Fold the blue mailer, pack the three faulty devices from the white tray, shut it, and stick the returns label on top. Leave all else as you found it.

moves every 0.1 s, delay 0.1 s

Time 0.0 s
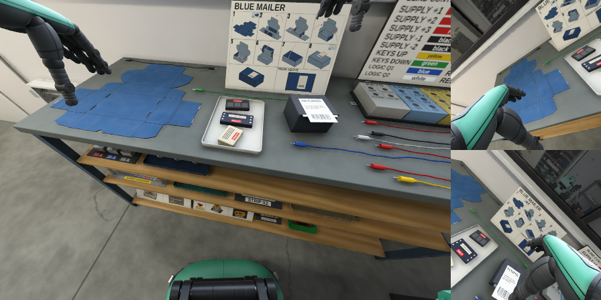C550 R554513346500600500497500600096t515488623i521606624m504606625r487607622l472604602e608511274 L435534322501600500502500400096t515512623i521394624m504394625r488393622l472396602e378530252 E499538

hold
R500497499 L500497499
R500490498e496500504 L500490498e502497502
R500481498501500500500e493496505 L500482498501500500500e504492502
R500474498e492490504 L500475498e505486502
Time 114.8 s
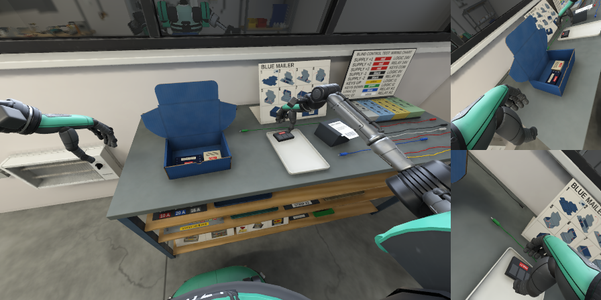C545 R569599390499600500466500594060t515509624i521585626m504584625r487585622l473587609e602562288 L415574324513599495460501408050t515485625i521420625m504420625r488420622l473418609e377554228 E488541

R500500500500500499500
hold
R499502500i500499500
R497512502
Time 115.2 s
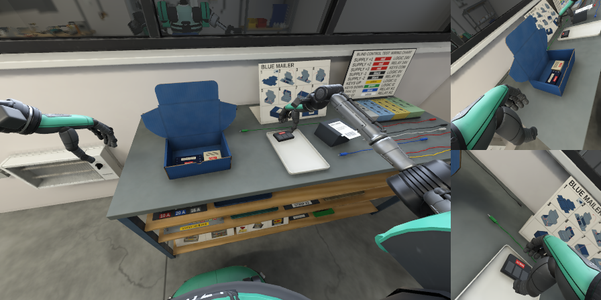C545 R571599391500600500466500594060t515509624i521585626m504584625r487585622l473587609e602562288 L415574325513599495460501408050t515485625i521420625m504420625r488420622l473418609e377554229 E488541

R494523504
R494528504500500499500
R495526503
R498521502
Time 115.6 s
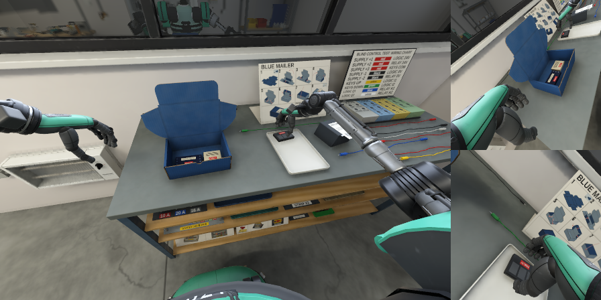C545 R569607392500600500466500594060t515509624i521584626m504584625r487585622l473587609e599565289 L415574325513599495460501408050t515485625i521420625m504420625r488420622l473418609e377554228 E488541

R500516500
R501509497
R501504495
R502502495
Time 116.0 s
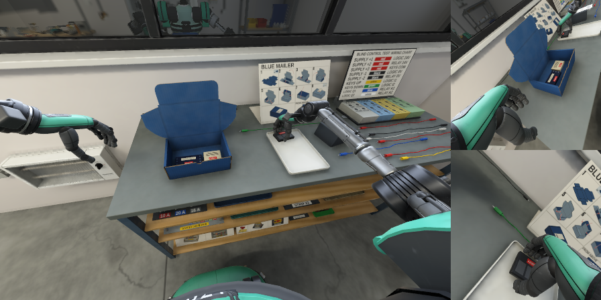C545 R569614392501600500466500594060t515509624i521584626m504584625r487585622l473587609e598567288 L415574324513599495460501408050t515485625i521420625m504420625r488420622l473418609e377554228 E488541

R502503495
R502504495i500500499
R502506495
R502508496i500499500m499499500
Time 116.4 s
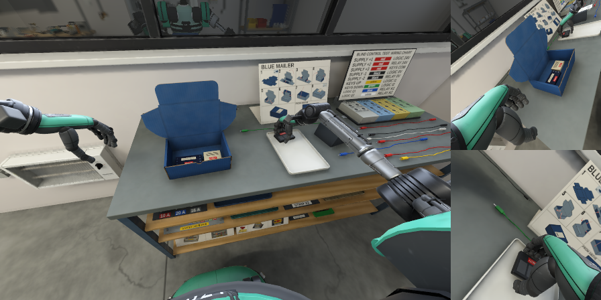C545 R569615390500600501466499594060t515509624i521585625m504585625r487585622l473587609e600567286 L415574325513599495460501408050t515485625i521420625m504420625r488420622l473418609e377554229 E488541

R502509496
hold
Rm500499500
hold
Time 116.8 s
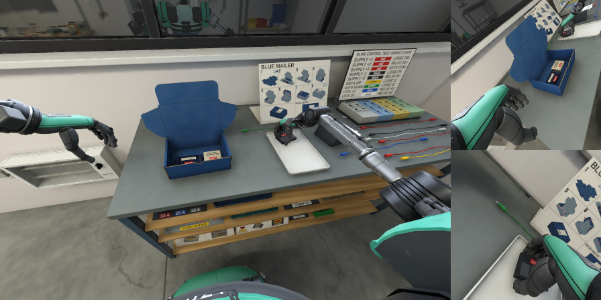C545 R570617389500600500466500594059t515509624i521584625m503584625r487585622l473587609e600568285 L415575324513599495460501408050t515485625i521420625m504420625r488420622l473418609e377554229 E488541

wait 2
Rt500505500i500495500m500495500r500495500l499495500
hold
Rt500505500i500495500m500495500r500495500l500496500
Rt500499500i500495500m500501500r500501500l500496500
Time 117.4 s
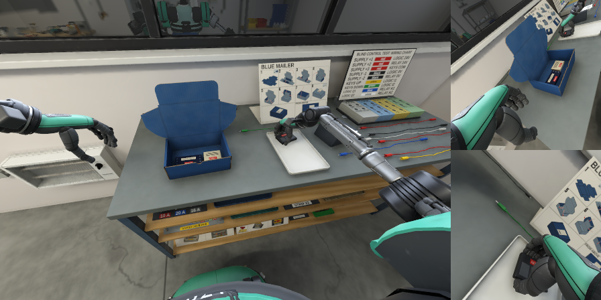C545 R570617389500600500466500594055t515511625i521581625m504581625r487582622l472582609e600568285 L415574325513599495460501408050t515485625i521420625m504420625r488420622l473418609e377554229 E488541

Ri500495500l500495500
Ri499500500m501500500r501500500
Rt500511499i500497499m501497499r500499500
Rt501520498i500493499m500494499r500498500
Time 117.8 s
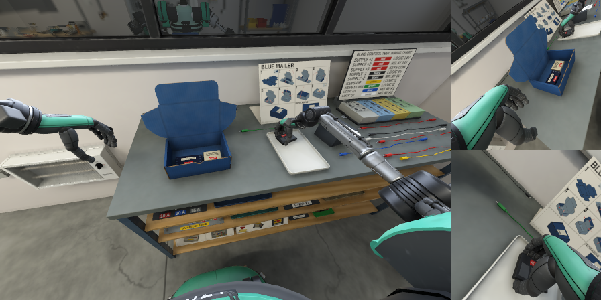C545 R570617389500600500466500594055t515509625i521578626m504581625r487582622l472577609e600568285 L415574325513599495460501408050t515485625i521420625m504420625r488420622l473418609e377554229 E488541

Rt502525496i500488498m500493499r500497500
hold
Rt501523496i499486498m500491499r500496499l500498500
hold
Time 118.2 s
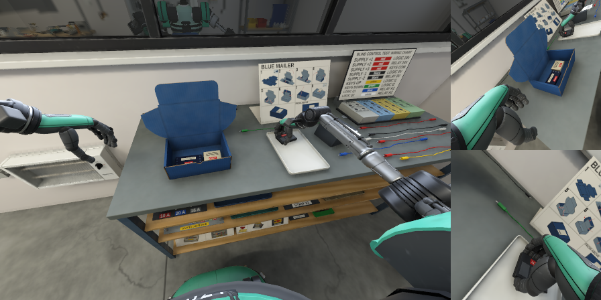C545 R570617389500600500466500594051t516513624i521579625m504580625r488581622l472577609e600568285 L415574325513599495460501408050t515485625i521420625m504420625r488420622l473418609e377554229 E488541

R500496500t500523496
R500489500
R499478500e506491502 L501497501501497497500
R498467498 L504491504502494491500
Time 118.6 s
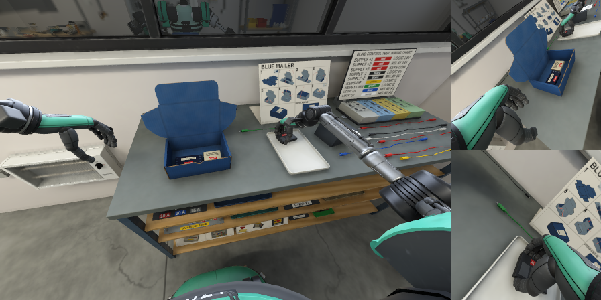C545 R570616389500600500466500594051t516513624i521578625m504579625r487580621l473575609e601568285 L415574324513599495460501408050t515485625i521420625m504420625r488420622l473418609e377554228 E488541

R491463493500501500500 L505487505502491486500
R480465484500502500500 L506486506502490484500
R470471476499502500500 L506487506502490484500
R463476472499502500500 L506487506503491484500
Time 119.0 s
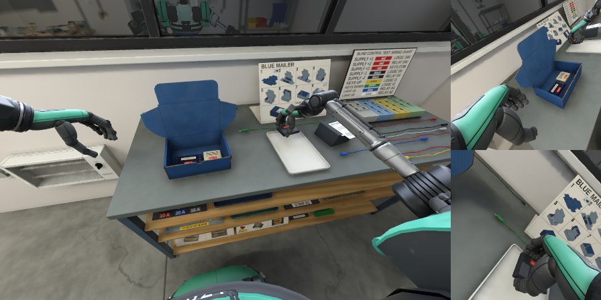C545 R566602386500600500467500595051t516513624i520578625m504579625r487580621l473575609e604563285 L418570327530595500472509404050t515485625i521420625m504420625r488420622l473418609e377554227 E488541

R459481471500503500500 L506486506503490484500
R456484472500503500500t499524496i500486498 L506487506503490484500
R454487475 L507487506503490485500
R451491480499501500500 L507487506502491485500
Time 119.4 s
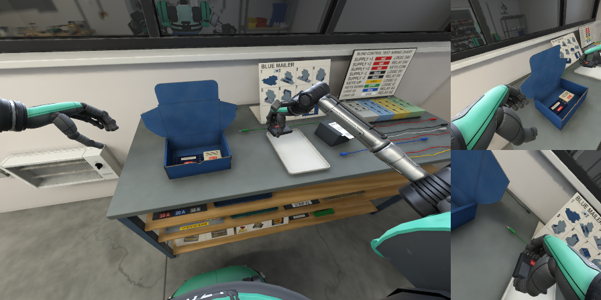C545 R549593374501600500471500596051t516513624i521578625m504579625r487580621l473575609e605563283 L421564330551586509488517402050t515485625i521420625m504420625r488420622l473418609e377555224 E488541

R449494484500502500500 L507487506502491484500
R447497487 L507488506503490484500
R447498488500501500500 L507488505503490484500
R447500489 L507487505503491485500
